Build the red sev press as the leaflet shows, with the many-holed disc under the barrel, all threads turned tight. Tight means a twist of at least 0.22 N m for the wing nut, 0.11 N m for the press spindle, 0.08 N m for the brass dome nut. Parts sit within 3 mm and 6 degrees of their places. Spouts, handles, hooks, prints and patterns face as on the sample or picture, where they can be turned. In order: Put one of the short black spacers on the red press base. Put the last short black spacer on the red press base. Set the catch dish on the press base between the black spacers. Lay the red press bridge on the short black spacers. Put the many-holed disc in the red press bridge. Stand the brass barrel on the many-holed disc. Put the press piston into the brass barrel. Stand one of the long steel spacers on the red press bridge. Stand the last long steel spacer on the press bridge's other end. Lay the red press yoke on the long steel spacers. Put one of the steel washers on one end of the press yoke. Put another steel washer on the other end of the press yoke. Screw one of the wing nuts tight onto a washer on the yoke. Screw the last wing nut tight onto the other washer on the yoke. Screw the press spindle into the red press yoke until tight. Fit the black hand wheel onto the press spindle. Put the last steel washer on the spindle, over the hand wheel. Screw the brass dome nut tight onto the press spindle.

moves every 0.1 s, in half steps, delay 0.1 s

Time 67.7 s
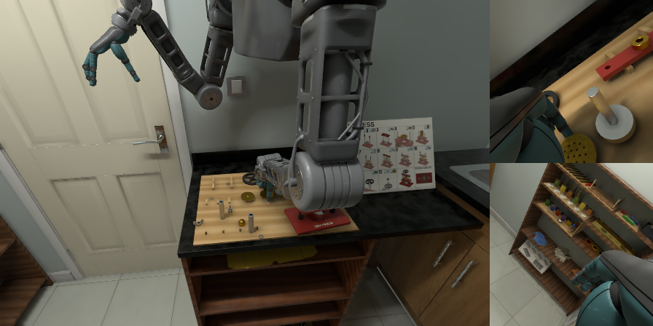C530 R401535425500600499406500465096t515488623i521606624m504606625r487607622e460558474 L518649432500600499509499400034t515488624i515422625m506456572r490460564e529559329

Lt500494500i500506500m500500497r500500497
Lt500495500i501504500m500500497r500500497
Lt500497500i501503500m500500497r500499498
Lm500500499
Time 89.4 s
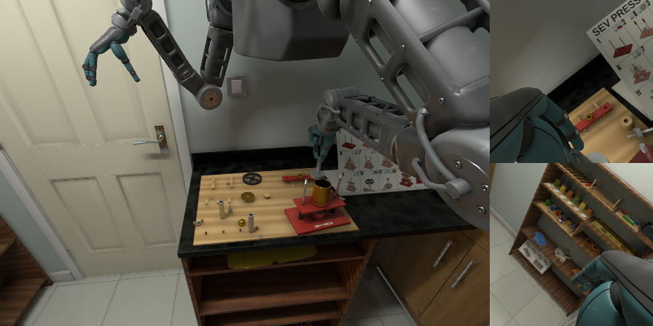C530 R402535425500600499406500465096t515488623i521606624m504606625r487607622e460558474 L559592403502600500501500400004t516462624i524444625m506442625r490458556e557526290

L514506482
hold
hold
L500500500
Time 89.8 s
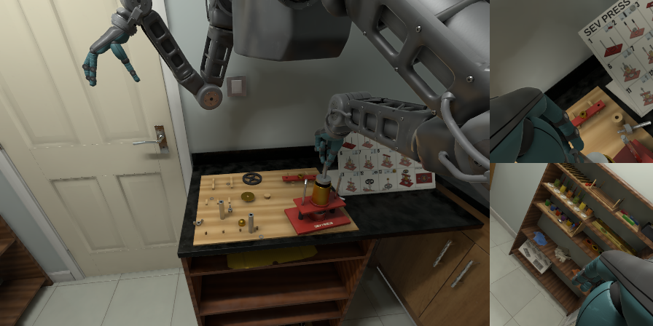C530 R401535425500600499406500465096t515488623i521606624m504606625r487607622e460558474 L561593400502600500501500400004t516462624i524444625m506442625r490458556e558524288

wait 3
L500500500
L501502499
L501506499
L500510497
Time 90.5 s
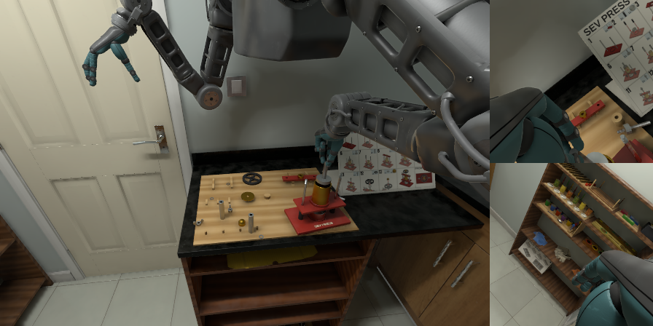C530 R401535425500600499406500465096t515488623i521606624m504606625r487607622e460558474 L561594400502600500501500400004t516462624i524444625m506442625r490458556e558524288

L499518499
L500530500
L500540500
L500546500
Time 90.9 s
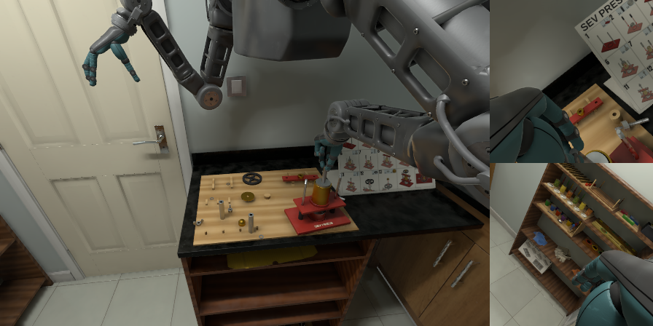C530 R401535425500600500406500465096t515488623i521606624m504606625r487607622e460558474 L561599400502600500501500400004t516462624i524444625m506442625r490458556e557525289

L500546500
L500546500
L499542499e485518508
L497536500
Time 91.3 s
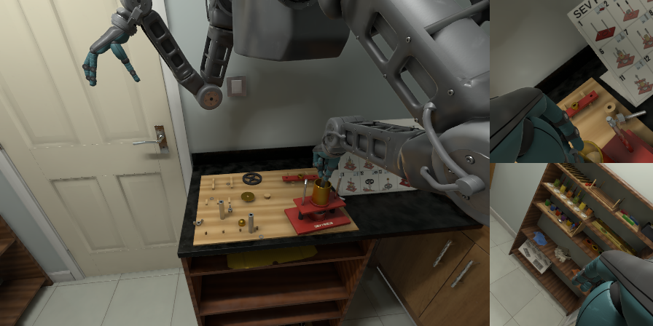C530 R401535425500600499406500465096t515488623i521606624m504606625r487607622e460558474 L561609400502600500501500400004t516462624i524444625m506442625r490458556e555529291

L499522501
L501512501t500491497i499505498m500506498r500499500
L501506499t500497499i500502499m500502499
Lt500501500i500499500m500499500r500501500
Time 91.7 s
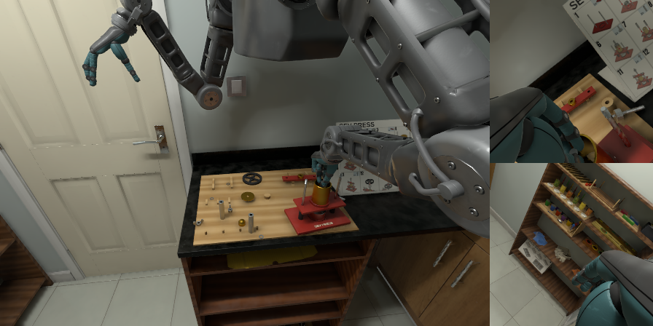C530 R401535425500600499406500465096t515488623i521606624m504606625r487607622e460558474 L561612400502600500501500400004t515462625i524444625m506442625r490457556e554531292

Lt500503500i500496500m500497500r500501500
Lt500504500i500495500m500496500
Lt500504500i500497500r500500501
Lm500499500r500501505
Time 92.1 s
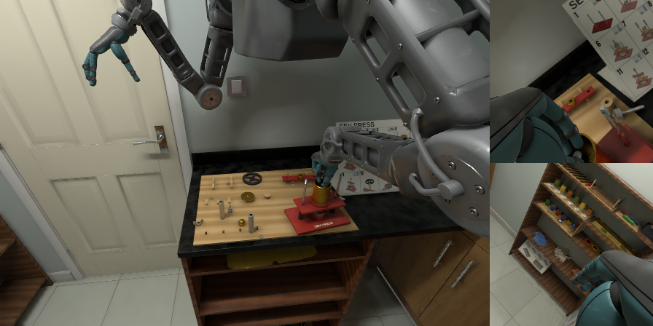C530 R401535425500600499406500465096t515488623i521606624m504606625r487607622e460558474 L561612400502600500501500400013t515466625i524439625m506438625r490458556e554530292

Lm500501500r500501505
Lr500501504
Lt500501500
hold
hold
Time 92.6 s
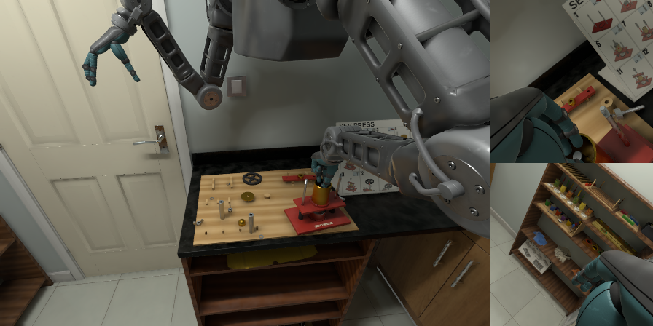C530 R401535425500600499406500465096t515488623i521606624m504606625r487607622e460558474 L561612400502600500501500400013t515467624i524439625m506439625r490459562e554530292

L496486498t500509500i499491500m500491500r500500502
L487472498500498500500r500500503
L465458491500496500500r500500503
L438454485500492500500t500503500r500500502
L416464479500490500500
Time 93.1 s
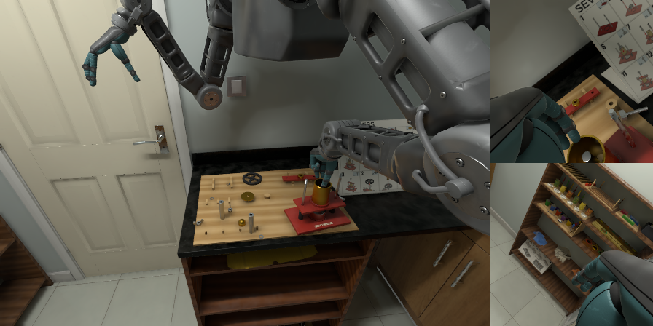C530 R402535425500600499406500465096t515488623i521606624m504606625r487607622e460558474 L556606399502600500503500400031t515476625i523430625m506430625r490460565e553527289

L405482478500488500500r500500501
L401510476501488501500
L404532476500488500500
L406550477499488501500
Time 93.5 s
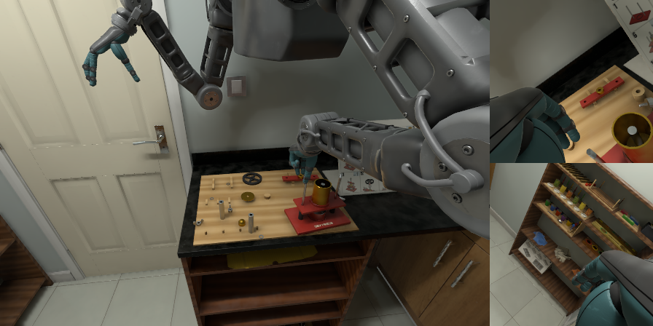C530 R401535425500600499406500465096t515488623i521606624m504606625r487607622e460558474 L537605394502600500511500401032t515477625i523430625m506430625r490460566e546526286

L406556479499488501500e450518502
L409558477500488500500e449516503
L408556478501488501500e450516504
L411556478501488501500
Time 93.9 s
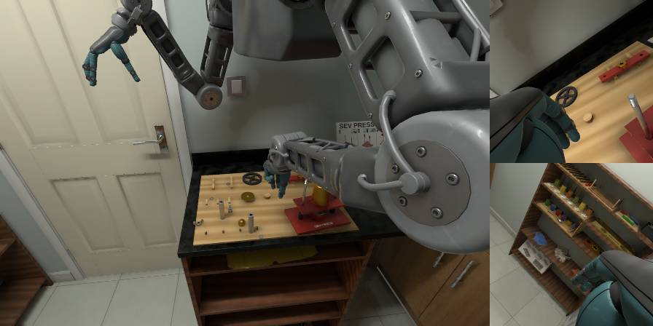C530 R401535425500600500406500465096t515488623i521606624m504606625r487607622e460558474 L518616389502600500520499402032t515477625i523430625m506430625r490460566e536529286

L418552480499490501500
L434540484499492501500
L458526489500494500500
L482514495
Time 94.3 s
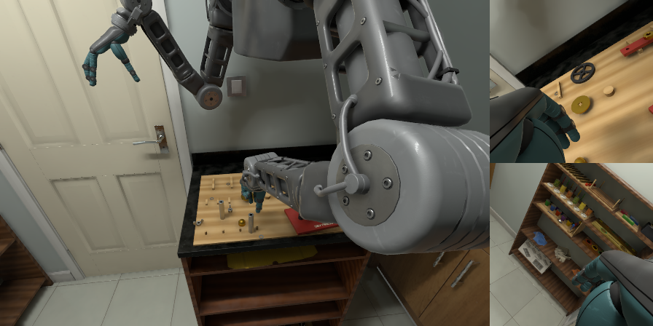C530 R401535425500600500406500465096t515488623i521606624m504606625r487607622e460558474 L502625386501600500526499404032t515477625i523430625m506430625r490460566e529532288

hold
L500500500
hold
L500502500
L500510500
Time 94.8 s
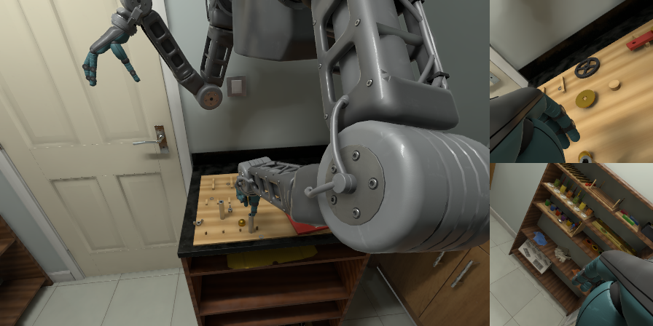C530 R401535425500600499406500465096t515488623i521606624m504606625r487607622e460558474 L501626385501600500527500404032t515477625i523430625m506430625r490460566e528532288

L503520500
L503534500
L501540501t500493500i500505500m500506500
L500536500t500487500i500511500m500512500
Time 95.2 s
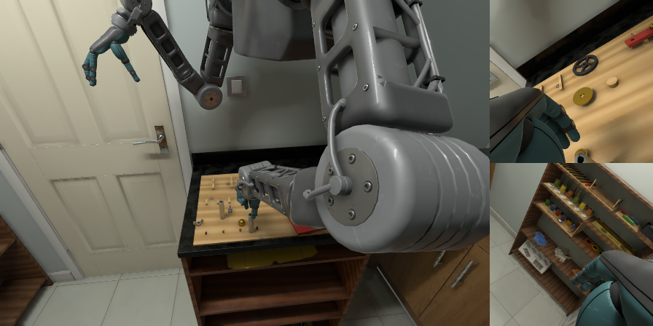C530 R401535425500600499406500465096t515488623i521606624m504606625r487607622e460558474 L501631385501600500527499404031t515476625i523430625m506430625r490460566e528535290

L500522500i500511500m500512500
Lt500497499i500501500m500502499
Lt501492497i500502499m500503498r500500499
L500502500t501486495i499505498m500506497r500500497
